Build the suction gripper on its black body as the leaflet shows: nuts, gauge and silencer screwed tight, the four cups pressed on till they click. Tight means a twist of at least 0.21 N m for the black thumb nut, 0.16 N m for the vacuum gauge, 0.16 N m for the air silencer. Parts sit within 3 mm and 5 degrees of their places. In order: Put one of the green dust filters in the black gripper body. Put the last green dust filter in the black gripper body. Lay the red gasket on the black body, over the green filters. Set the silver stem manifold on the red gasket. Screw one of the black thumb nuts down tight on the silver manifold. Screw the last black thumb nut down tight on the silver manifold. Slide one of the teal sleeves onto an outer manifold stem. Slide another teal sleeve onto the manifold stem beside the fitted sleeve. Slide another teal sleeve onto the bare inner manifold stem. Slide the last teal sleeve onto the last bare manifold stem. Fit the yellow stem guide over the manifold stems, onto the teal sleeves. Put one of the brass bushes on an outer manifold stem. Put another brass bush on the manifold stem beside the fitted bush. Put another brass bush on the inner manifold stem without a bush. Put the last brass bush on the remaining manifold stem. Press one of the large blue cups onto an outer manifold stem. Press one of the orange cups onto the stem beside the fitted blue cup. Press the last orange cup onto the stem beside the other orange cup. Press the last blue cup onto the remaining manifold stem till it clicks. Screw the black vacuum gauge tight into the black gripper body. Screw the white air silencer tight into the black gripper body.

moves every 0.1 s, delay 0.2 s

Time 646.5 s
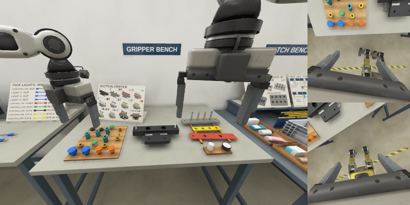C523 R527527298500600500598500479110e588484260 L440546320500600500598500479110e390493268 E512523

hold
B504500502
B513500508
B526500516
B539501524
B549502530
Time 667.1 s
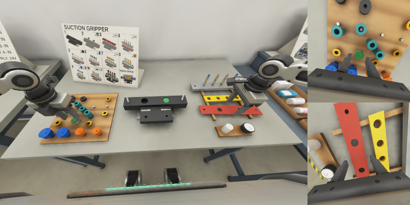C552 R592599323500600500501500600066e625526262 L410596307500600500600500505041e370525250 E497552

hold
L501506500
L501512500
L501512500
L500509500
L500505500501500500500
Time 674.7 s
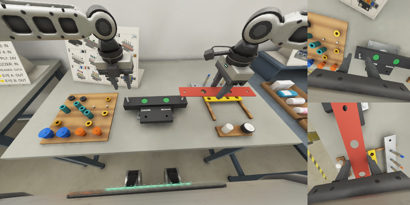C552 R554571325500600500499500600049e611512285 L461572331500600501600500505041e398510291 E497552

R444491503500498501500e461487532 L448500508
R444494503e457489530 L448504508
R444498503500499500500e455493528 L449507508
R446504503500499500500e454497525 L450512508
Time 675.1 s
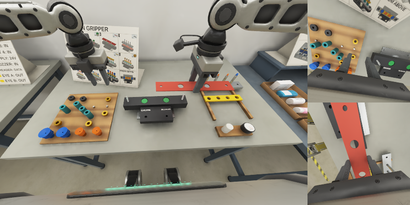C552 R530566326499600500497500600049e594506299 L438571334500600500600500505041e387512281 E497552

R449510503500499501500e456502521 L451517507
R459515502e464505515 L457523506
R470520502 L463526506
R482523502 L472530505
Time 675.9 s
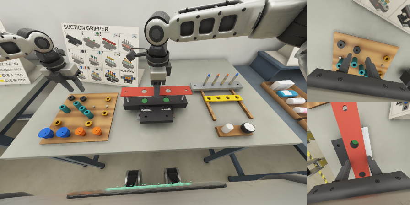C552 R500578327500600499495501600049e569511311 L406591339500600500600500505041e380522273 E497552

R501502500 L500512500
L500506500
hold
hold
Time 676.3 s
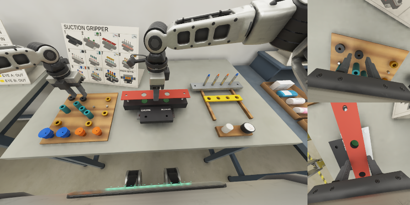C552 R500581327499600499495500600049e569512311 L405598339500600500600500505041e380523274 E497552

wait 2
R500503500
R500506500
R499507500
R499506500
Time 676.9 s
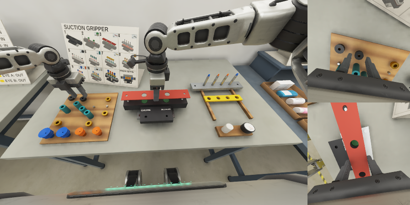C552 R500582327500600499495501600049e569513311 L405598339500600500600500505041e380523274 E497552

R500504500
hold
hold
hold
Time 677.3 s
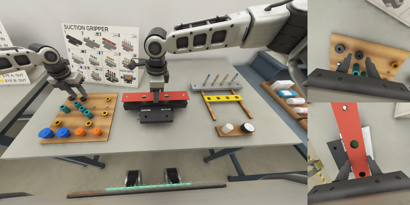C552 R500584327499600499495501600049e569514311 L405598339500600500600500505041e380523274 E497552

hold
R500507500
R500513500
R500515500
R500513500
R500508500
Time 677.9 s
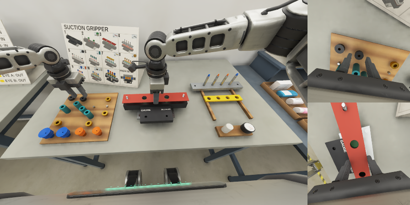C552 R500588327500600499495501600049e569516312 L405598339500600500600500505041e380523274 E497552

hold
hold
R500501500500500500512
hold
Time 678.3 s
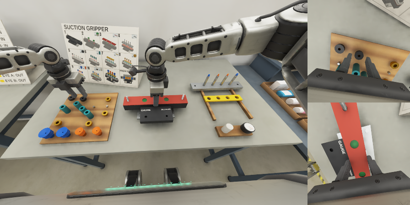C552 R500590327499600500495500600049e569517312 L405598339500600500600500505041e380523274 E497552

hold
hold
R500496500e501494499
R500489500
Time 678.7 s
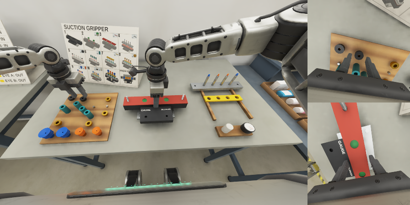C552 R500591327500600500495500600061e569518312 L405598339500600500600500505041e380523274 E497552

R505485502
R514485506
R527486511
R538486515
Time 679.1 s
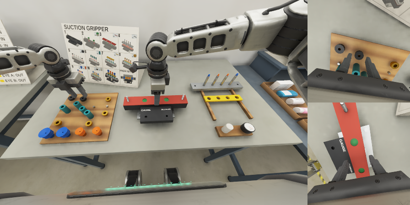C552 R503585329500600500495500600061e571514311 L405598339500600500600500505041e380523274 E497552

R545486518e535494486
R547487519e534494484
R548489519500500500503e532499484
R549490520e529500484
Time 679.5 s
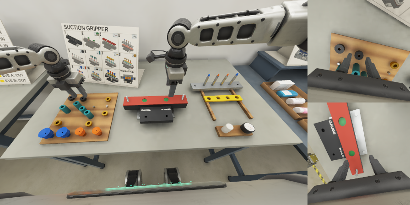C552 R521579336499600500495500600061e586512305 L405597339500600500600500505041e380523274 E497552

R549491520e526500484
R548492519e522501485
R548492519e519501486
R549493520e516500487
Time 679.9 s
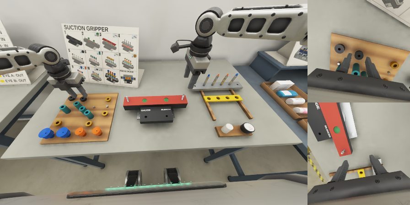C552 R542575345499600499495500600064e598513298 L405598339500600500600500505041e380523274 E497552

R549493520501500499500
R549494520
R548496520
R548498520
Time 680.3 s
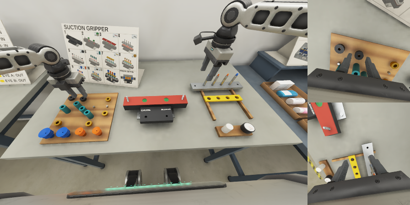C552 R564572353499600500495500600064e604513293 L405598339500600500600500505041e380523274 E497552

R545500518
R539502515
R529505512500500499503
R519508509e498502501
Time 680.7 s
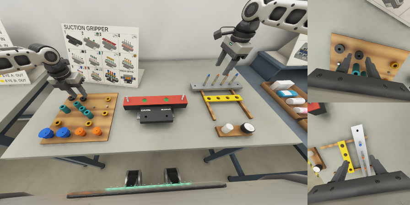C552 R583572361499600500495500600064e605516292 L405598339500600500600500505041e380523274 E497552

R510510505e499501500
R504511502
R500509500
hold
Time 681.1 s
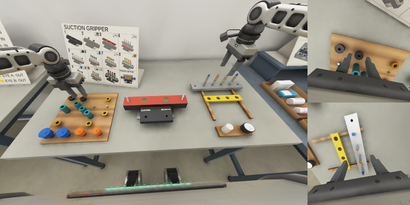C552 R588576363500600500495500600067e605517293 L405598339500600500600500505041e380523274 E497552

hold
R500500500
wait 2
R500509500
R501518501
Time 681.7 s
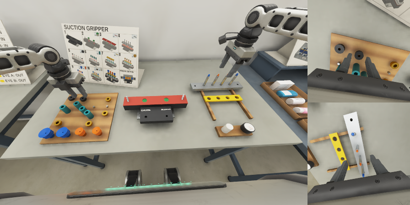C552 R588577363500600500495500600067e605517293 L405598339500600500600500505041e380523274 E497552

R501524501
R500524500
R500524500
R500524500
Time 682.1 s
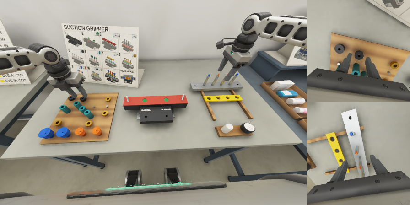C552 R588585363500600500495500600067e605521294 L405598339500600500600500505041e380523274 E497552

R500525500
R500524500e498508501
R500520500e498506502
R500514500e498504502
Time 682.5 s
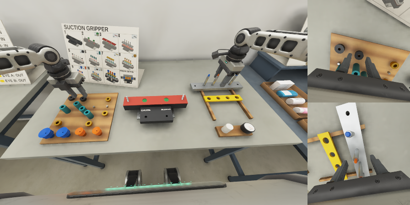C552 R588596363500600500495500600067e604526295 L405598339500600500600500505041e380523274 E497552

R499508500
hold
hold
R500500500500500500473
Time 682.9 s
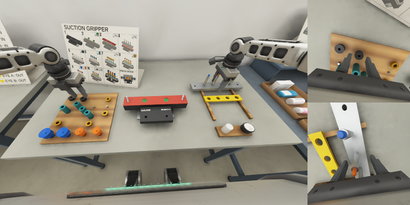C552 R588601363500600500495500600067e603527295 L405598339500600500600500505041e380523274 E497552

hold
hold
hold
hold
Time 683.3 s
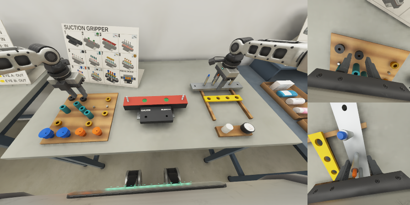C552 R588601363500600500495500600050e603527295 L405598339500600500600500505041e380523274 E497552

hold
R500492500
R499485500
R492479498 L500500500
R482477493
R470475488
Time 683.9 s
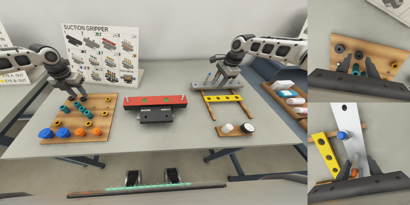C552 R587597363500600500495500600050e604525295 L405598339500600500600500505041e380523274 E497552

R460476484e502485496
R454479481e499486499
R451481480e495488503
R451482481500500501500e493491505
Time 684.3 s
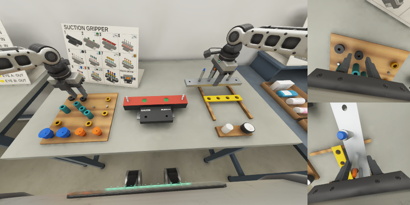C552 R571587356500600500495500600050e605520294 L405598339500600500600500505041e380523274 E497552

R451483481e490490507
R451485480e486490510
R451485480e483491512
R450486480e480490513
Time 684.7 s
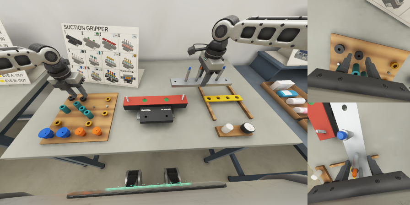C552 R550581348500600500495500600050e600515297 L405598339500600500600500505041e380523274 E497552

R450487480e477491514
R451488480e474490514
R451490480e471491514
R450491480e468492514
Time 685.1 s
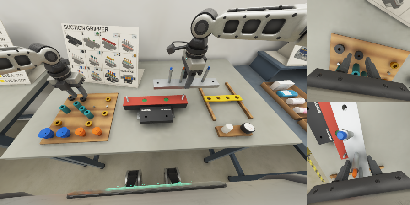C552 R529576339500600500495500600050e590511303 L405598339500600500600500505041e380523274 E497552

R451492480e466492513
R456495482e468495511
R463499485e471498509
R474504489e479500506
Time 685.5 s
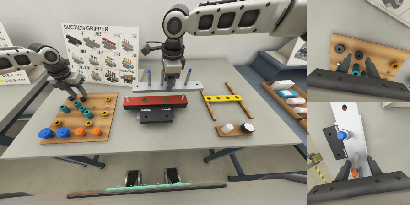C552 R510573332500600500495500600050e580509307 L405598339500600500600500505041e380523274 E497552

R485507494
R494509497
R498509499
R500505500
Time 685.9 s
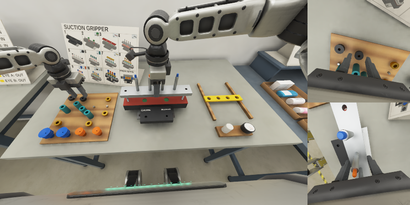C552 R500576328500600500495500600050e569509310 L405598339500600500600500505041e380523274 E497552

hold
R500498500
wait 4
R500501500 L500507500
R500504500 L501513500
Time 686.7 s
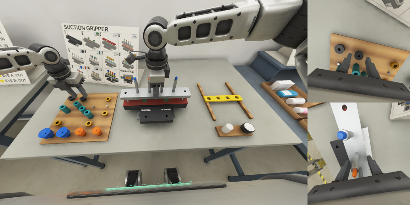C552 R500578328499600500495500600050e569510311 L405598339500600500600500505041e380523274 E497552

R500506500 L501514500
R500505500 L500510500
L500505500
hold
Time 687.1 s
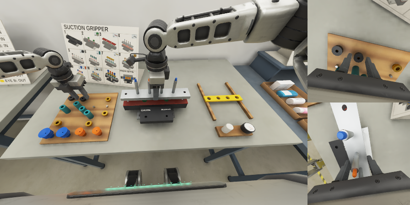C552 R500581328499600500495500600050e569512311 L405602339500600500600500505041e381525275 E497552

L500500499
L500500499500500500477
hold
hold
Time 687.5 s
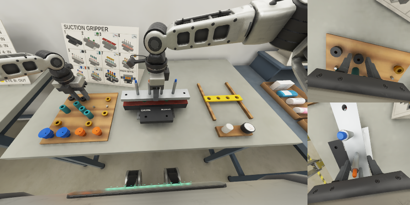C552 R500581328499600500495500600050e569512311 L405603339500600500600500505040e381526275 E497552

hold
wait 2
R500505500
R500511500
R500513500
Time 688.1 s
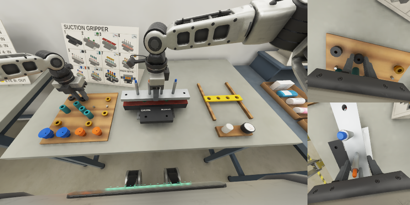C552 R500582328499600500495500600050e569513311 L405603339500600500600500505028e381526275 E497552

R500510500
R500505499
hold
hold
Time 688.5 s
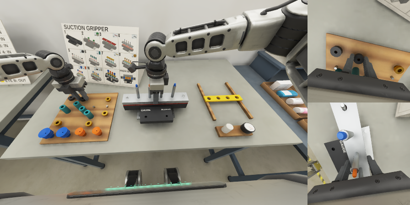C552 R500587328500600500495500600050e569515312 L405603339500600500600500505028e381526275 E497552

R500499500
hold
R500500500500500500511 L500495500
L500486500
R500496500 L505477500
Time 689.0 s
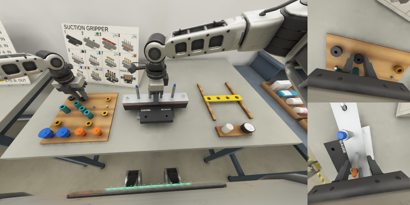C552 R500587328500600500495500600061e568515312 L405603339500600500600500505028e381525275 E497552

R500488500 L513471499
R503484500e504489497 L524467498e504484505
R508485500 L535465497
R519488503 L542465497
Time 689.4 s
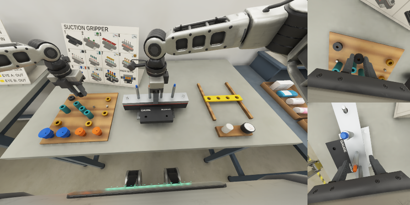C552 R500583328500600500495500600061e569513311 L411591339500600501600500505028e381521275 E497552

R533491505 L546467496
R544494506500500500497 L547470496
R550497507e540499483 L548472496
R552499508e540500480 L549474496
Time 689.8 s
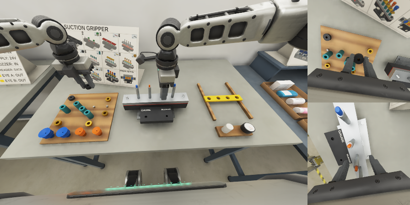C552 R513579330499600500495500600061e581511307 L430576337500600501600500505028e386515280 E497552

R553501508e539503478 L550475496
R553503507e536506477 L551477496
R552505507e533507476 L552478496
R552506508e530507475 L552480496
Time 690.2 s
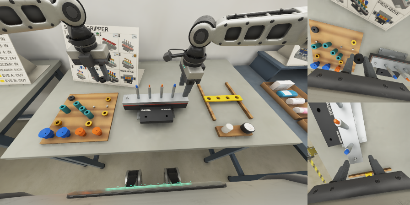C552 R536579333499600500495500600058e598513298 L452566336500600500600500505028e397508289 E497552

R553507508500500500497e527508475 L552482496e537485518
R552508508500500500496e524509476 L553484496e539486516
R552510507e520509478 L553485496e542488515
R551512508500500499500e517509479 L554487496e543491513
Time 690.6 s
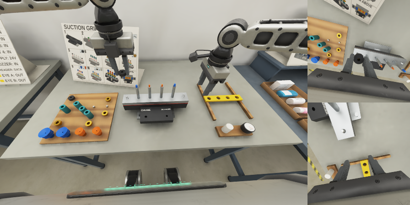C552 R559582336499600500495500600054e611516287 L474558334500600500600500505028e413502297 E497552

R550514508e514509482 L554490495e546493511
R546517507e511508485 L555494495e548496508
R540519505 L555498496e549499506
R530519504 L554503496e549503504
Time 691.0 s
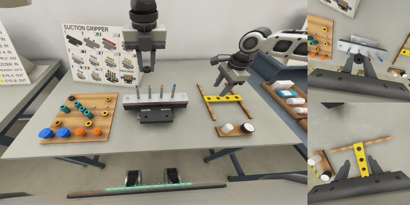C552 R580588340499600500494500600054e617520279 L498553332500600500600500505028e433499302 E497552

R519518503 L552510496e548507502
R509516502 L546517496e544513501
R503513501 L539524497e537515499
R500509500 L530530498e529516499
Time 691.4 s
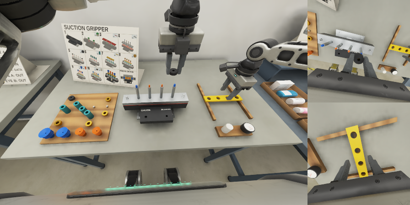C552 R589596341500600500495500600054e618522277 L520557330499600500600501505028e454502303 E497552

L522536499
L514536499
L507531500
R500500500 L502524500
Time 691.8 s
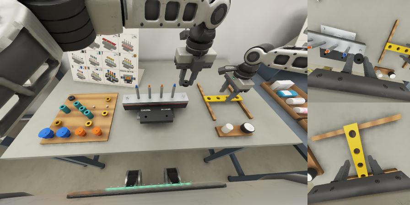C552 R590598341500600500495500600054e618523278 L530570329500600500600500505028e463508303 E497552

L501517500
L500510500
hold
hold
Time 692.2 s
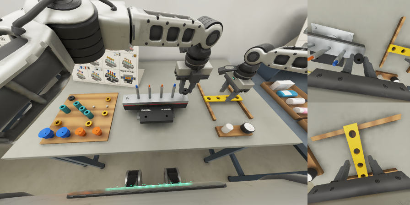C552 R590598341500600500495500600054e618523278 L532579329500600500600500505028e465514304 E497552

hold
L500500500
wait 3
L500501499
L500502499
hold
hold
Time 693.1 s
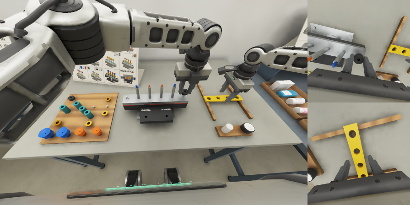C552 R590598341500600500495500600054e618523278 L532580329500600500600500505028e465515304 E497552

L500503500
L500505500
L500504500
hold
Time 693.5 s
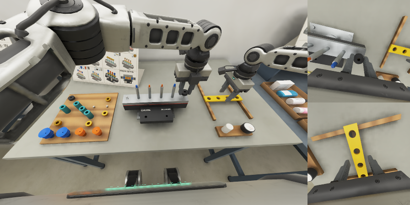C552 R590598341500600500495500600054e618523278 L531581329500600500600500505028e465515304 E497552

hold
L500503500
L500505500500503500500
L500504500500517500500e501501500
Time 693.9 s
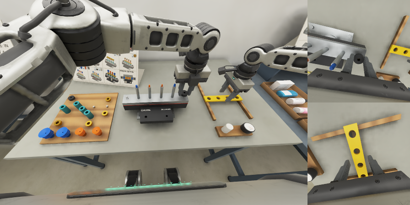C552 R590598341500600500495500600054e618523278 L531582329500600500600500505028e465516304 E497552

L500501500500533500500e500500500
L500501500500546500500
L500501500500552500500
L500501500500555500500e499504501
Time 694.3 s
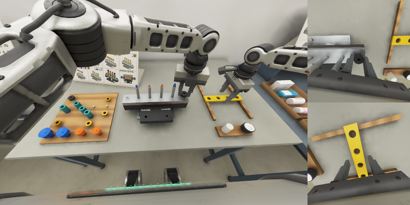C552 R590598341500600500495500600054e618523278 L531583329500600500593500462028e465517304 E497552

L500501500500556500500
L500501500500556500500
L500501500500556500500e500504501
L500501500500556500500
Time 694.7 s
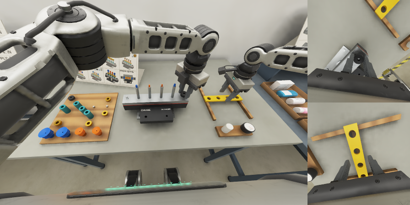C552 R590598341500600500495500600054e618523278 L531583329500600500535500406028e464519304 E497552

L500501500500556501500
L500501500500556501500e501504500
L500501500500556500500
L500501500500556500500
